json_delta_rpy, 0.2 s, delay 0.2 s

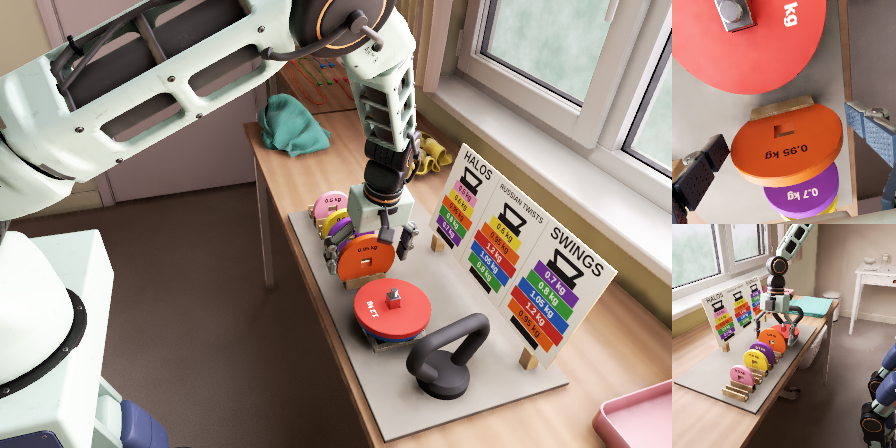R 508 265 825, -2 19 -98, -100 -5 1, 131. Base. Camera 251 -375 1421, 23 77 -59, 96 -28 2

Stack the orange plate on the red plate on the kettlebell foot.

{"arm": {"position": {"x": 0.0, "y": -0.3, "z": -0.5}}}
